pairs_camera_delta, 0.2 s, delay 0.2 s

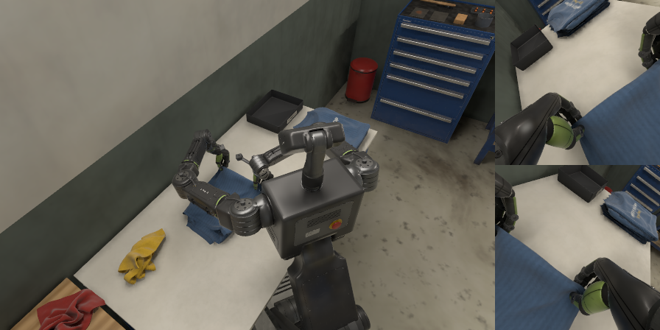R 44 99 1571, -21 78 59, 49 -43 76, 7, tips 16 39 123, 21 60 125, 4 61 125, -13 56 122, -27 58 110. L -124 16 1660, -3 88 48, -64 35 -68, 3, tips 16 -42 122, 21 -60 125, 4 -60 125, -13 -55 121, -27 -57 109. Base. Camera 1294, -6 -68 -73

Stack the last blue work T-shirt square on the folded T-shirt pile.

R: position x=-5 y=-28 z=-33 rotation rx=+3.0 ry=+0.8 rz=-2.1 grip=-7 thumb thumb_x=+0 thumb_y=+12 thumb_z=-4 index index_x=+0 index_y=-8 index_z=-2 middle middle_x=+0 middle_y=-3 middle_z=-1 ring ring_x=+0 ring_y=+0 ring_z=+0 little little_x=+0 little_y=+0 little_z=+0 | L: position x=-8 y=-25 z=-35 rotation rx=+2.7 ry=+0.1 rz=-3.7 grip=-3 thumb thumb_x=+0 thumb_y=-11 thumb_z=-4 index index_x=+0 index_y=+9 index_z=-3 middle middle_x=+0 middle_y=+3 middle_z=-1 ring ring_x=+0 ring_y=+0 ring_z=+0 little little_x=+0 little_y=+0 little_z=+0 | base forward=+0 left=+0 turn_left=+0.0
